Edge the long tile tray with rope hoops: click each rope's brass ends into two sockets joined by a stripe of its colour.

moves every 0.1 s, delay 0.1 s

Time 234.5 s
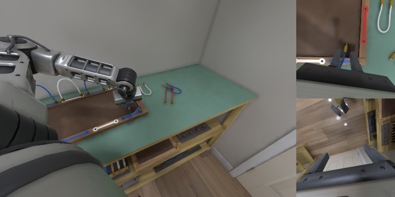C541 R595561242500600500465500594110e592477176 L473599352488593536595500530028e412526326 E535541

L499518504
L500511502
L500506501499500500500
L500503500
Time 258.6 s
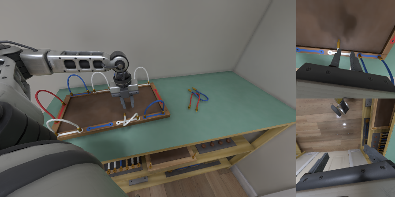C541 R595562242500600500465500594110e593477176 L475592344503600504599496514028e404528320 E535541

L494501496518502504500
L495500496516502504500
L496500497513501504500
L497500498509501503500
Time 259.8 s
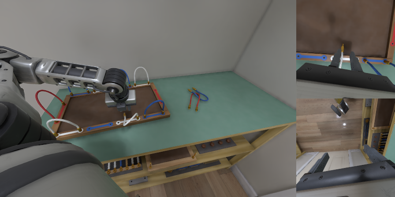C541 R595562242500600500465500594110e593477176 L470596342494594534599500516028e403530319 E535541

L495524500500493500500
L497518501500496500500
L499511501
L500506500
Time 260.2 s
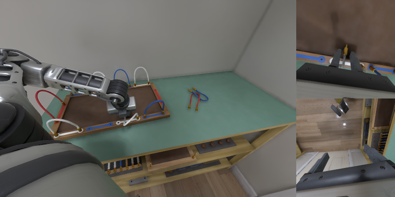C541 R595562242500600500465500594110e593477176 L469605343491594534597500525028e405532321 E535541

L500503500
hold
hold
hold
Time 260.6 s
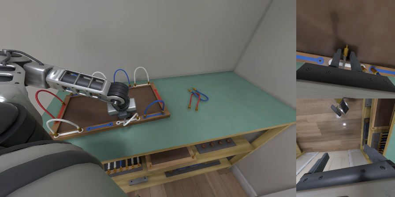C541 R595562242500600500465500594110e593477176 L469606343491594534597500524028e405532321 E535541

L500499500500500500472
hold
L500500500
hold
hold
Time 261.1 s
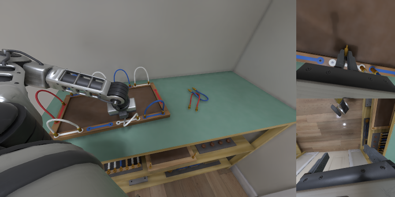C541 R595562242500600500465500594110e593477176 L469606343491594534597500524011e405532321 E535541

hold
L500497500498500499500
L500494500496500498500
L500490499492500498500
L499487498488500498500
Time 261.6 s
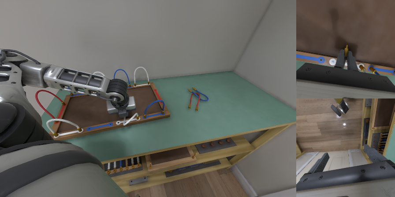C541 R595562242500600500465500594110e593477176 L469604342493596528597500524011e403531319 E535541

L498487497485499496500
L498489495483499495500
L497492494482500495500
L497495493482500495500
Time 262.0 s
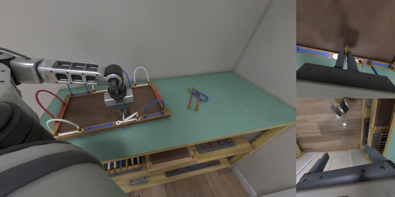C541 R595562242500600500465500594110e593477176 L468599341499600504597500525011e401530317 E535541

L496497493482500495500
L496497493482500495500
L497497492482500495500
L497496492481500496500
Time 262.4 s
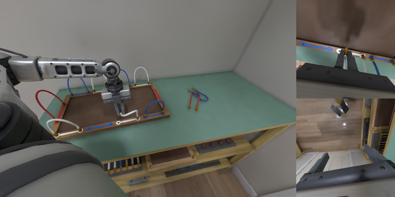C541 R595562242500600500465500594110e593477176 L466597337507597477597499525011e400530316 E535541

L496496492481500496500
L496497493482500495500
L496497493482500495500
L496497492482500496500
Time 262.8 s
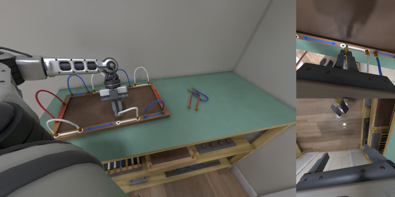C541 R595562242500600500465500594110e593477176 L465596334514586451597499526011e402530318 E535541

L497498493483500496500
Re499500500 L497499494483500496500e509500508
L498501495485500497500
L499502498489500497500
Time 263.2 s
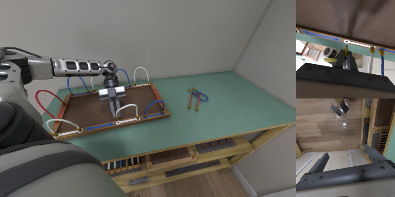C541 R595561242500600500465500594110e592477176 L463595332518571432597500526011e406531321 E535541

L499503498493500498500
L500503499496500499500
hold
hold
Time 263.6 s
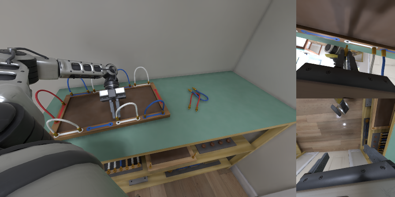C541 R595561242500600500465500594110e592477176 L463596331519565427597500526011e408532323 E535541

hold
L499504500
L499508500
L499510500
L500509500
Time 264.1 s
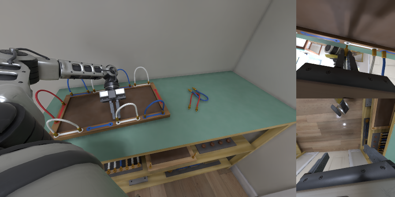C541 R595561242500600500465500594110e592477176 L463598331519565427597500526011e408532323 E535541

L500508500
L499509500
L499508500501499501500
L499505500
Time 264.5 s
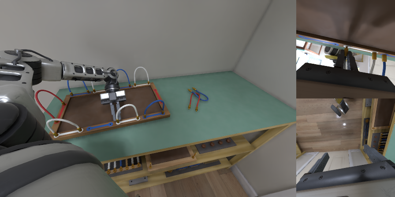C541 R595561242500600500465500594110e592477177 L463601331520565426597500526011e409533324 E535541

hold
hold
L498509499502500501500
L497513499503500502500
L497513499503500502500
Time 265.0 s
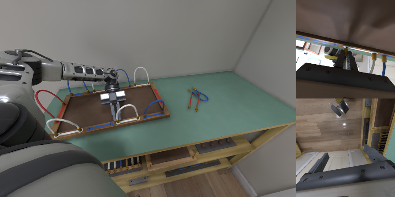C541 R595561242500600500465500594110e592477177 L463601331520565427597500526011e409533324 E535541

hold
hold
L499504500500500501500
L500499500499500500500
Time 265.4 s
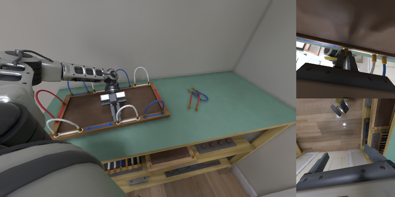C541 R595562242500600500465500594110e592477177 L463602331520566427597500526011e409533324 E535541

L500498500499500499500
hold
hold
hold
L500499500499500500517
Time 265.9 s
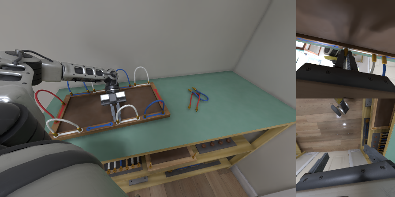C541 R595561242500600500465500594110e592477176 L463602331520565427597499526011e409533324 E535541

L500500500500500501500
hold
L499501500500500500500
hold
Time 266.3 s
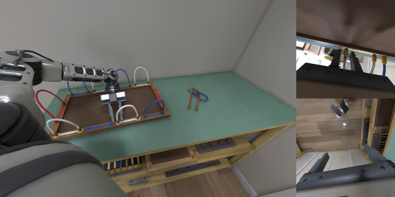C541 R595561242500600500465500594110e592477176 L463602331520566427597500526028e409533324 E535541

hold
hold
hold
L500498503
L499495506
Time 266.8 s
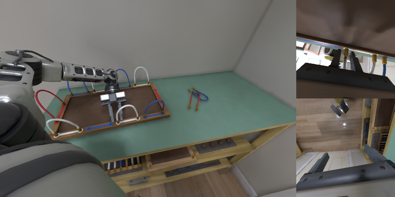C541 R595561242500600500465500594110e592477176 L463602331520565427597500526028e409533324 E535541

L498491511501500501500
L496487515502500502500
L495486518504500504500
L495486520506499507500
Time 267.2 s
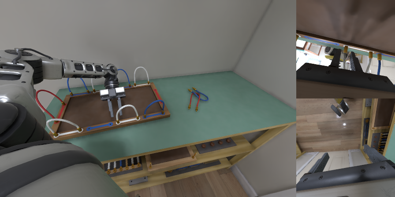C541 R595561242500600500465500594110e592477176 L461598336519567428596501526028e409532324 E535541

L495487521509499510500
L495488520512499512500
Re499500500 L495489520513498513500e501490501
L494489520513498513500
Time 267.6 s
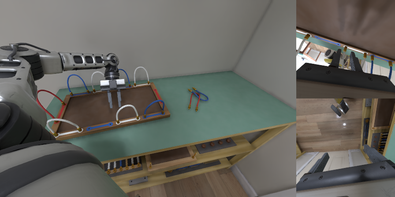C541 R595561242500600500465500594110e592476176 L459591346507581441594514530028e410528325 E535541

L495488521513497513500
L494488521513496513500
L494487523513496513500
L494485524513495513500
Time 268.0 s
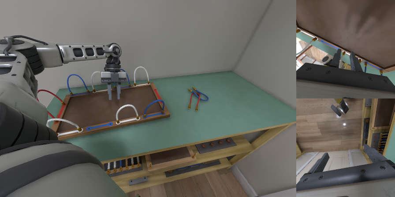C541 R595561242500600500465500594110e592476176 L456586356493591458589525539028e412525326 E535541

L495485525513494512500
L494485526513493512500
L494484526513493511500
L494484526513493511500
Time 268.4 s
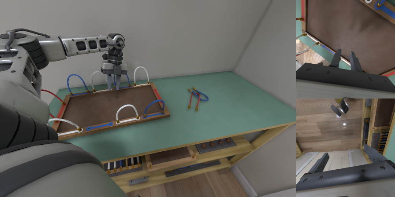C541 R595561242500600500465500594110e592476176 L454579367480595475579531553028e415522328 E535541

L494485525514493511500
L494485525514493510500
L495484526515494510500e510490504
L494485526515494510500e511488504
